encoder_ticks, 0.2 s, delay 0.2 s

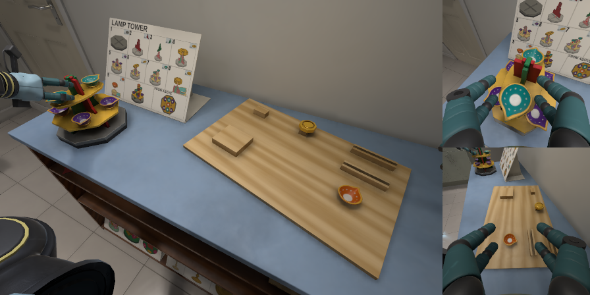R joints 54 43 -17 88 100 -93 48, 544 -203 1038, 21 79 -57, 97 -26 0, 64, tips 19 -40 131, 19 40 131, -19 40 131, -19 -40 131. L joints 61 119 -74 91 114 -26 78, 402 720 972, 76 31 -57, 38 -93 1, 64, tips 19 40 131, 19 -40 131, -19 -40 131, -19 40 131. Torso joints 593. Base. Head 27 45. Camera 125 38 1295, 63 32 -71, 45 -89 0
2665,2537,1853,3047,3181,987,2593,64,19,-40,131,19,40,131,-19,40,131,-19,-40,131,2745,3403,1211,3081,3342,1750,2938,64,19,40,131,19,-40,131,-19,-40,131,-19,40,131,593,0,0,2048,2354,2560

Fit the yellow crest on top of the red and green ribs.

2665,2537,1853,3046,3181,987,2593,65,19,-40,131,19,41,131,-19,41,131,-19,-41,131,2688,3424,1309,3149,3284,1723,3042,64,19,40,131,19,-40,131,-19,-40,131,-19,40,131,593,0,0,2048,2353,2560
